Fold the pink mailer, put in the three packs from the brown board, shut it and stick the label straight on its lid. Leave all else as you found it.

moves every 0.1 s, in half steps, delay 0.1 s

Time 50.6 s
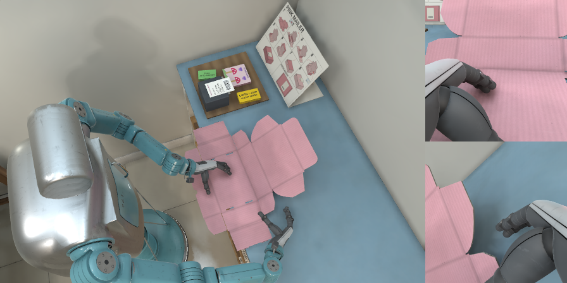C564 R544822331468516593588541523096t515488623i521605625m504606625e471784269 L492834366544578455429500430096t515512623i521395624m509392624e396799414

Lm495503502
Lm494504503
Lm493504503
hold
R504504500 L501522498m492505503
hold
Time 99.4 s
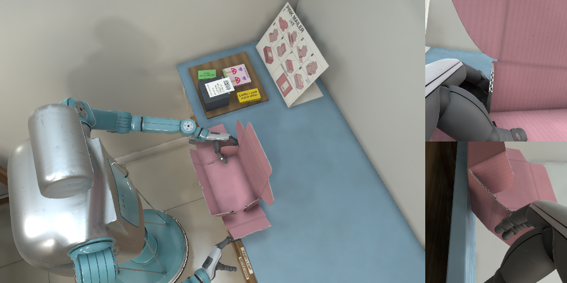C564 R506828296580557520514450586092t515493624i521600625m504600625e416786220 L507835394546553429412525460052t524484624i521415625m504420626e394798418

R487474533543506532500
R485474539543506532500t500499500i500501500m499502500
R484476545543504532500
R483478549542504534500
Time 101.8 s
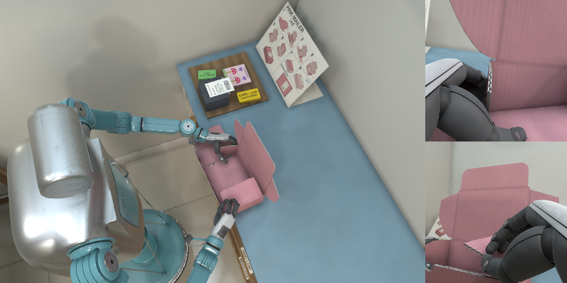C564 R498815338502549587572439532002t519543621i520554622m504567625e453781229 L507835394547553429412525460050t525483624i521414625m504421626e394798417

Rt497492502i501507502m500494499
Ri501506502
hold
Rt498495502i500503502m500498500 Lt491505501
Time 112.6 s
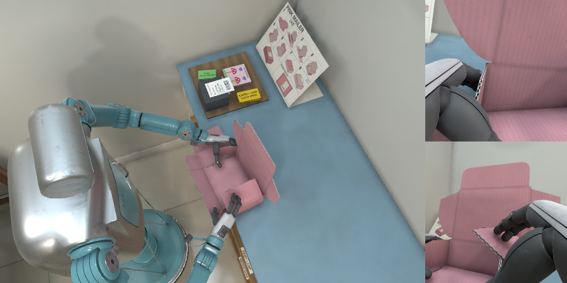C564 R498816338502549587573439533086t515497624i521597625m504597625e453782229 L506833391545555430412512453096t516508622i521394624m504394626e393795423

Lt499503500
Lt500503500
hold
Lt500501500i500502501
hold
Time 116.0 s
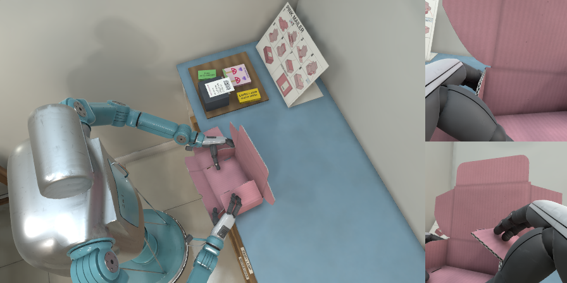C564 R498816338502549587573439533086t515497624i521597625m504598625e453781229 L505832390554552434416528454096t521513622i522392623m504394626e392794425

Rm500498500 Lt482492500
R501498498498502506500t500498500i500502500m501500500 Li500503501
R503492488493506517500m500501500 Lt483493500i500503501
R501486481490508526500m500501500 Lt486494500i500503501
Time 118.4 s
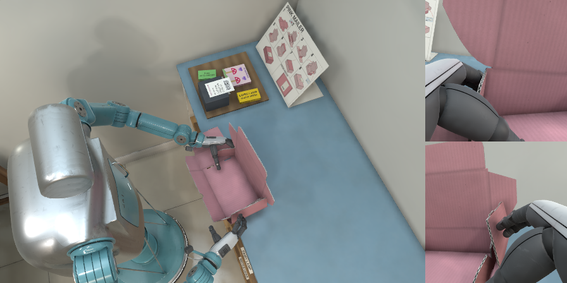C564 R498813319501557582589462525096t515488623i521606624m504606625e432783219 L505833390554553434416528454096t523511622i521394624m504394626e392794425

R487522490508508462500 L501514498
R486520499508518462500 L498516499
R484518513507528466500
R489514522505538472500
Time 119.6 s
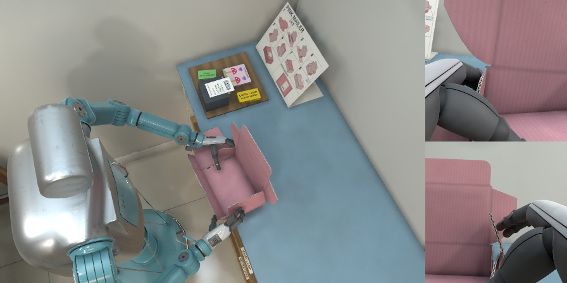C564 R502816329529549582580440507096t515487623i521605624m504606625e421797235 L505833390554553434416528454096t524511622i521395624m504394626e392794426

Ri500497501 L499512497i500501500
R500500500t500501501i500495502 Li500503501
Ri500493502 Li500505501
Ri500493502 Li500507502
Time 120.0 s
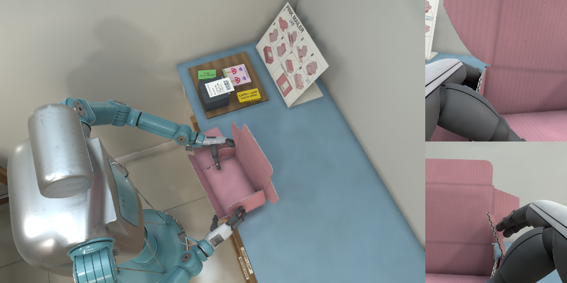C564 R502816329529549582580440507096t515487623i521602625m504606625e421797235 L505833390554553434416528454096t524511622i521396624m504394626e392794426

Rt500502501i500493502 Li500507502
Ri500494501 Li500507502
Ri500495501 Li500506502
Ri500496501 Li500506502
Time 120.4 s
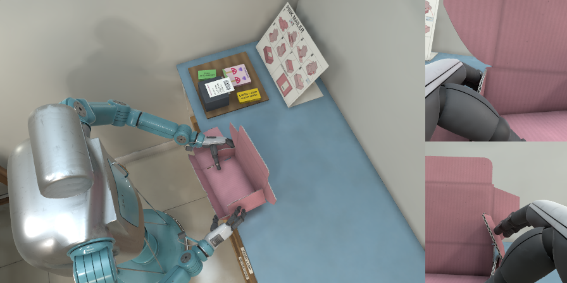C564 R502816329529549582580440507096t515488623i521596626m504606625e421797235 L505833390554552434416528454096t524511622i521402626m504394626e392794426

Ri500496501 Li500507502
Ri500497501 Li500505501
Ri500498500
hold
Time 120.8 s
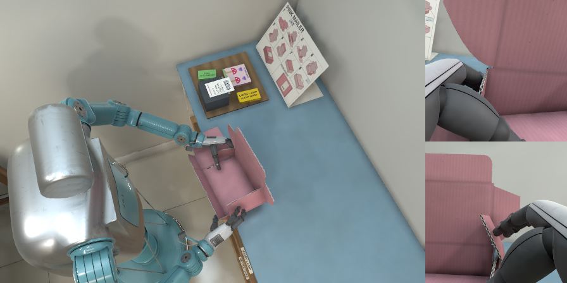C564 R502816329529549582580440507096t515488623i521594627m504606625e421797235 L505833390554552434416528453096t524512622i520405627m504394626e392794426

R505500504499498502500t501501500i500499500 Li500502500
R516498513499488504500
R528496522500478504500
R533498526500470504500
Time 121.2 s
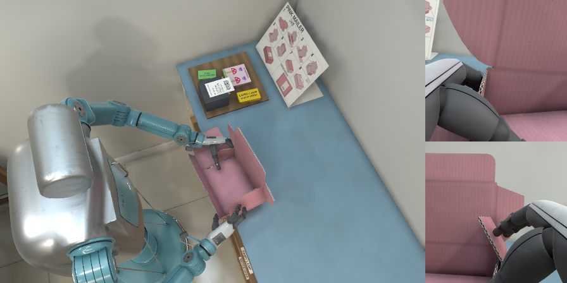C564 R504815332521550584580442514096t515487623i521594627m504606625e433793232 L505833390554552434416528453096t524511622i520405626m504394626e392794426

R529502524498464506500i500501500 Li501502501
R523504524497460507500e633412501
R517506522496458511500t499502501i500501500e613420519 Li501503501
R510508517494464510500e585436525 Li501503501
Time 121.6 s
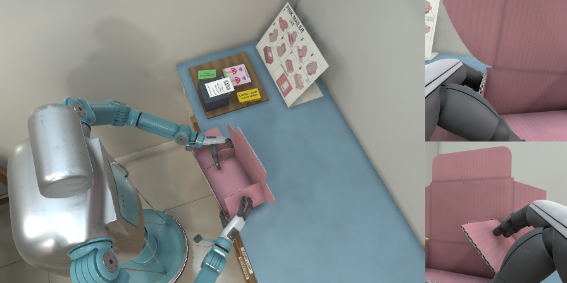C564 R508815336495551586576446537096t517487622i521595627m504606625e462775230 L505833390554552434416528453096t524511622i521403626m504394626e392794426

Rt498503500i500501499
R500502504497494503500t498503500 Li500503500
R499502504i500502499 Li500503500
Rt498502500i499498501 Li500502500
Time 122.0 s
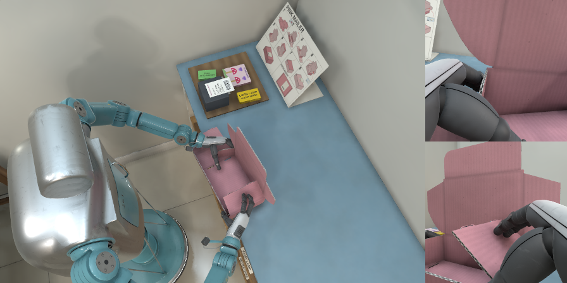C564 R508816337487553584574449544096t516488623i521597626m504606625e467770232 L505833390554552434416528453096t524511622i521404626m504394626e392794425

Rt499503500i499497501 Li500502500
Rt499504501 Li500502501
Rt499504501i500499500 Li500503501
Rt499505501
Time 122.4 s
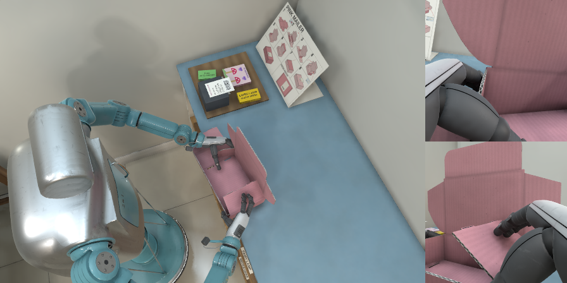C564 R508816337487553584574449544096t515489623i520596626m504606625e467770232 L505833390554552434416528453096t524511622i520403626m504394626e392794426

Rt499504501 Li501503500
Ri501498500
Rt500502500i501498501
Ri501497501 Li500503501
Li500504501
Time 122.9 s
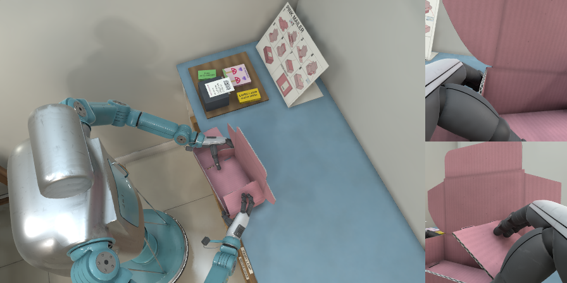C564 R508816337487553584574449544095t515491623i521596627m504606625e467770232 L505833390554552434416528453096t524511622i521405626m504394626e392794426

Ri500498500
Rt501502501i500499500 Li501503501
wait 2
Rt501502500 Li500503500
hold
Li500502500
hold
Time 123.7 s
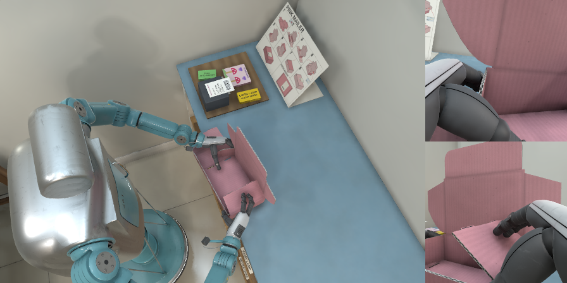C564 R508816337487553584574449544094t516491623i521596626m504606625e467770232 L505833390554552434416528454096t524511622i521405626m504394626e392794426

Rt500502501i499499500
Li501502501
hold
Rt500502500 Li501503501
hold
Li500504501
Rt499501500i500498501
hold
Ri500498500
Ri500499500
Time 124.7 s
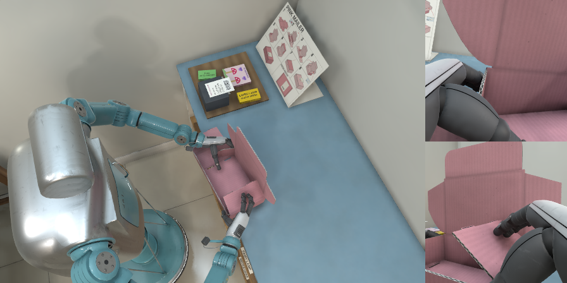C564 R508816337487553584574449544094t516491623i520595627m504606625e467770232 L505833390554552434416528453096t524511622i521404627m504394626e392794426

Ri501500500 Li501503500
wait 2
Ri500500499
hold
Ri499501500 Li500502501
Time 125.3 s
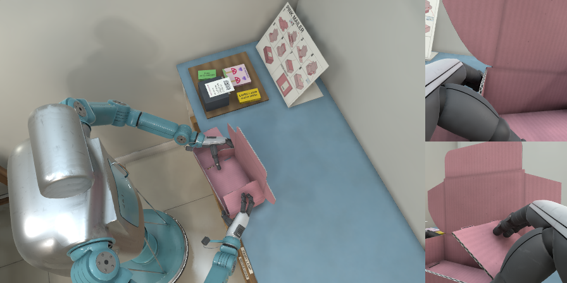C564 R508816337487553584574449544095t516491623i521596626m504606625e467770232 L505833390554552434416528453096t524511622i521405626m504394626e392794426

Ri499498501
Ri499497501
Ri500499500 Li500504501
hold
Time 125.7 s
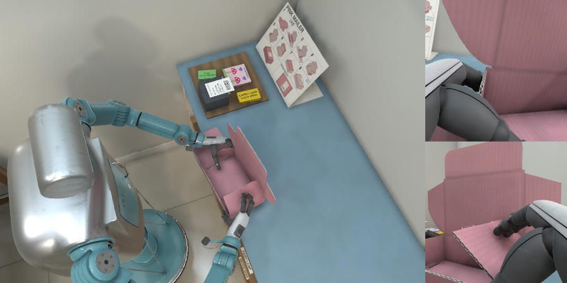C564 R508816337487553584574449544095t516491623i521597626m504606625e467770232 L505833390554552434416528453096t524511622i520404627m504394626e392794426

hold
hold
Ri500499500 Li501503500
hold
Ri500498500
Ri500497501
Ri500498501
Li500502501
hold
hold
Rt499501500
Ri499499500
Ri499500500
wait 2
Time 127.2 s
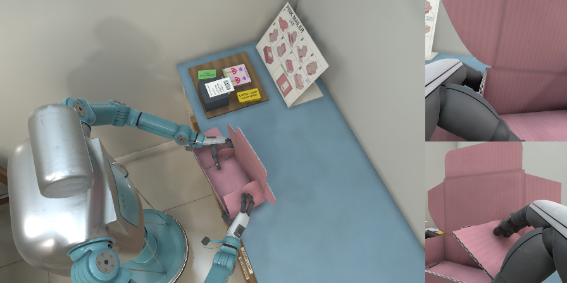C564 R508816337487553584574449544095t516491623i520596627m504606625e467770232 L505833390554552434416528453096t524511622i520404626m504394626e392794426

Ri500500499
Ri500501499
Lt489496500
Ri500499501
Ri500497501
Ri500498501 Li501503500
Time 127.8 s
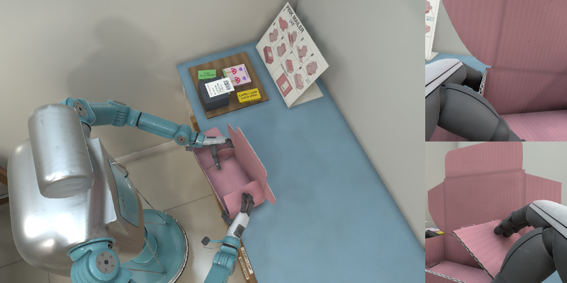C564 R508816337487553584574449544095t516491623i521597626m504606625e467770232 L505833390554552434416528453096t524511622i521404626m504394626e392794426

Ri500499500
hold
Li501501501
R503502503500496500500 Li501501501
R506508511492484503500 Li501502501
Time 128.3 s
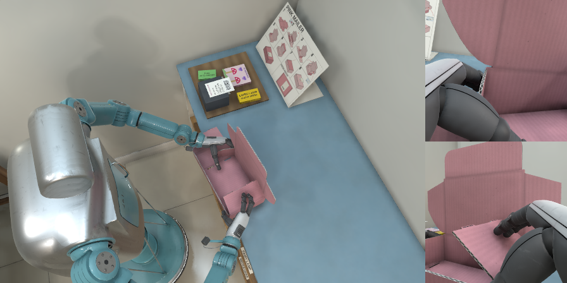C564 R508816337486553584574449544095t516491623i521597626m504606625e468770233 L505833390554552434416528453096t524511622i521404626m504394626e392794426

R507514516483474506500
R504518517472474506500t499501500i500501500
R497524514464480505500i500507499 Li500504501
R494526510458490503500i500509498m499499501
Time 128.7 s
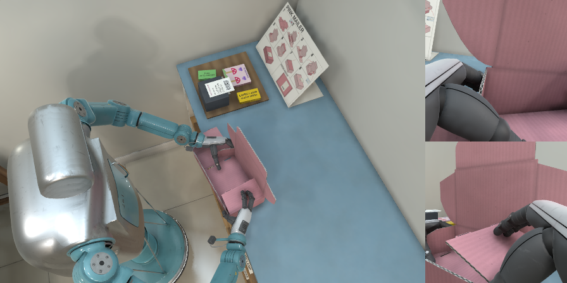C564 R508819340472563572567459562096t517491623i521597626m505608625e478759239 L505833390554552434416528453096t525511622i521403626m504394626e392794426

R493524508460498499500m499498501
R497516503475500497500t499501500
Rm499497501
Rm499496501 Li500503500
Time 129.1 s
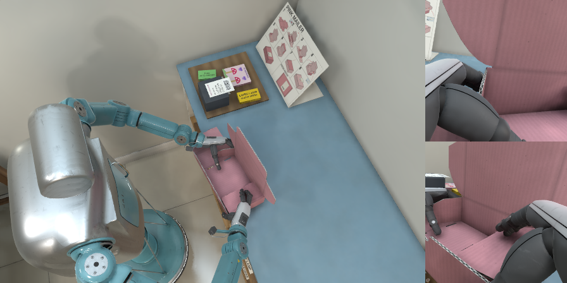C564 R507823340471577556566473570096t515492623i521604625m505609625e482753242 L505833390554552434416528453096t525511622i521403626m504394626e392794425

R499502502
Rm499496501
R499502502499500502500m499496501 Li501502501
Rt501500500 Li501503501
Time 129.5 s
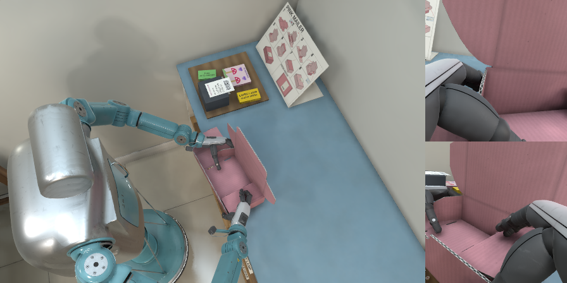C564 R507823340471578556565473571096t515492622i521604625m504608625e482753242 L505833390554552434416528453096t524511622i521404626m504394626e392794426

Rm499496500
Rm499496500 Li500503500
R502502501
Li500502501
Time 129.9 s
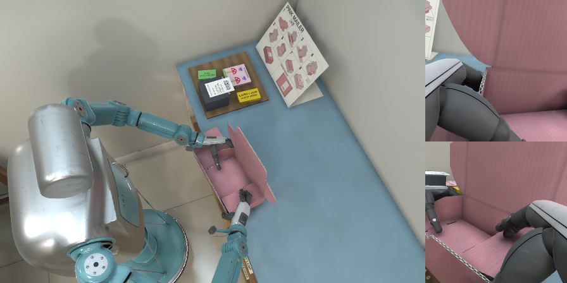C564 R506823340471577556565473571096t515492622i521604625m504606625e482753242 L505833390554552434416528453096t524511622i521405626m504394626e392794426

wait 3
Rt501501500
hold
Rm500498501 Li501504500
Rt501500500 Li501503500
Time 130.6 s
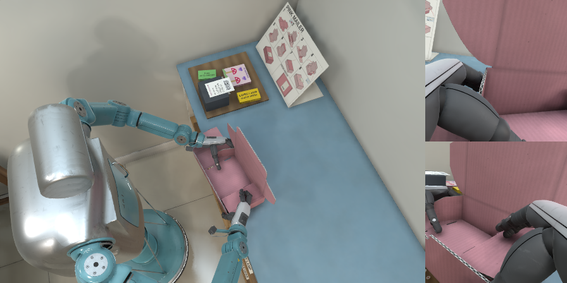C564 R507823340471577556565473571096t516492622i521604625m504606625e482753242 L505833390554552434416528453096t524511622i521404626m504394626e392794425

hold
Rm500499500 Li501502501
Li500501500
Li500503501
Rm499499500 Li500503500
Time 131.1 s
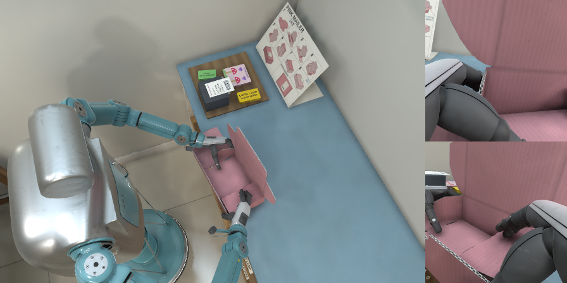C564 R507823340471577556565473571096t516492622i521604625m504606625e482753242 L505833390554552434416528454096t524510622i521404626m504394626e392794426

Li500503501
hold
Li501503501
Li501503500
Rm499499500
hold
Li500502501
hold
Li500503501
hold
hold
Rm499500500
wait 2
Rm499500501
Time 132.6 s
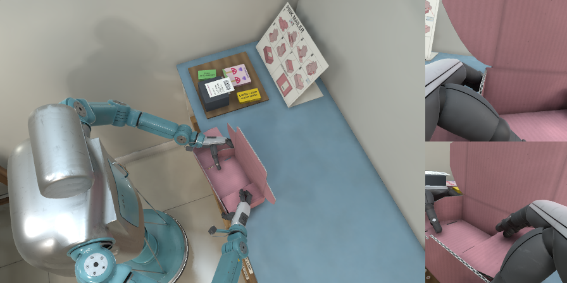C564 R507823340471577556565473571096t516492622i521604625m504607626e482753242 L505833390554552434416528453096t524511622i521404626m504394626e392794426

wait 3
Rm499499500 Li501503501
hold
hold
R503508493492480493500
R507514483487460484500t500505502i500498501m499495500
R512514481485456477500t499500502i501501500m500497500 Li500503500
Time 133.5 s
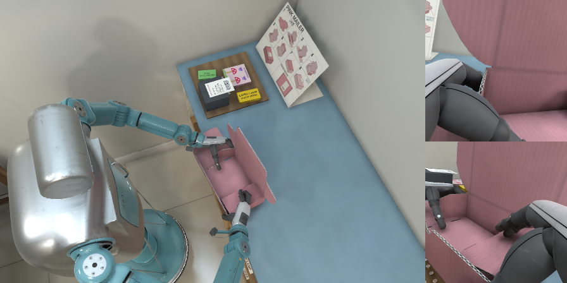C564 R507824339468581549553473580096t517493623i521604625m504607625e485748247 L505833390554552434416528453096t525511622i521403627m504394626e392794426

R510514487486460471500t499501502i500498500m500493500
R510512491487466463500t499497500i500501500m500495500
R509510493490472455500t499499500i500499500m500492500 Li500502501
R509508495491476451500m500492501
